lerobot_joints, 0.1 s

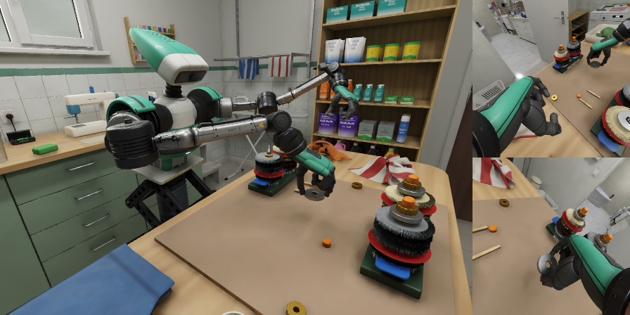R joints 103 41 -89 85 76 -60 34, 647 -128 103, -1 8 -100, 97 26 1, 30, tips 15 15 124, 15 76 125, 7 44 65, -9 41 58, -21 40 52. L joints 95 33 -44 48 91 -91 -11, 645 222 231, -23 -36 -91, -83 56 -1, 24, tips 16 -20 107, 16 -74 108, 6 -43 74, -10 -40 66, -21 -39 60. Torso joints 217. Base. Camera 734 -709 413, -46 82 -35, 88 48 -3
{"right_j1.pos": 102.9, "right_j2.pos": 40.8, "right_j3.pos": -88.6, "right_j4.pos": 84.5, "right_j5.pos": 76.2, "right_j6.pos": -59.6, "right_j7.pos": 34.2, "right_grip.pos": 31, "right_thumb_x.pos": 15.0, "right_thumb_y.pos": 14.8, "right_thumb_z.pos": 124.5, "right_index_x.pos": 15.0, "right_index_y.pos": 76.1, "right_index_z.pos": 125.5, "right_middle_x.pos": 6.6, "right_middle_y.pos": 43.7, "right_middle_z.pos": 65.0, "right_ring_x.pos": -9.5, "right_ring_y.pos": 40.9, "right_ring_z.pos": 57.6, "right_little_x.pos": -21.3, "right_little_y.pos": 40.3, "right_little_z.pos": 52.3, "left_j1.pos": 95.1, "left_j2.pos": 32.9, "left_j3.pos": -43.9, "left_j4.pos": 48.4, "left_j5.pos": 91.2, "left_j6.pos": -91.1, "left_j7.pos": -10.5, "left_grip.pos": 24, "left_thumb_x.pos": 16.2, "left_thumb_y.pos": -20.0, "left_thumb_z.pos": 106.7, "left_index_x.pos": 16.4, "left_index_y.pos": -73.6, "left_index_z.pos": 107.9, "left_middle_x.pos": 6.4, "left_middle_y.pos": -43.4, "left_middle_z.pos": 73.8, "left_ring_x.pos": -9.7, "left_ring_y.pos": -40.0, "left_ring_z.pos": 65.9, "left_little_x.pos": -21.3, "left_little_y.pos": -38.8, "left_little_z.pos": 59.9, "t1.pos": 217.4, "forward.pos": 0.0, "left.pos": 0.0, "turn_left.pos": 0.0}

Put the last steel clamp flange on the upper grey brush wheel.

{"right_j1.pos": 106.7, "right_j2.pos": 42.2, "right_j3.pos": -88.4, "right_j4.pos": 94.1, "right_j5.pos": 75.6, "right_j6.pos": -64.5, "right_j7.pos": 42.4, "right_grip.pos": 16, "right_thumb_x.pos": 16.0, "right_thumb_y.pos": 30.2, "right_thumb_z.pos": 122.4, "right_index_x.pos": 16.0, "right_index_y.pos": 61.7, "right_index_z.pos": 122.6, "right_middle_x.pos": 6.6, "right_middle_y.pos": 44.2, "right_middle_z.pos": 63.3, "right_ring_x.pos": -10.0, "right_ring_y.pos": 41.5, "right_ring_z.pos": 56.9, "right_little_x.pos": -21.1, "right_little_y.pos": 40.5, "right_little_z.pos": 51.7, "left_j1.pos": 95.1, "left_j2.pos": 32.9, "left_j3.pos": -43.9, "left_j4.pos": 48.5, "left_j5.pos": 91.2, "left_j6.pos": -91.0, "left_j7.pos": -10.5, "left_grip.pos": 25, "left_thumb_x.pos": 16.7, "left_thumb_y.pos": -19.7, "left_thumb_z.pos": 106.7, "left_index_x.pos": 16.2, "left_index_y.pos": -73.7, "left_index_z.pos": 107.9, "left_middle_x.pos": 6.4, "left_middle_y.pos": -43.3, "left_middle_z.pos": 73.9, "left_ring_x.pos": -9.7, "left_ring_y.pos": -40.0, "left_ring_z.pos": 66.0, "left_little_x.pos": -21.1, "left_little_y.pos": -38.9, "left_little_z.pos": 60.0, "t1.pos": 217.5, "forward.pos": 0.1, "left.pos": 0.1, "turn_left.pos": 0.0}
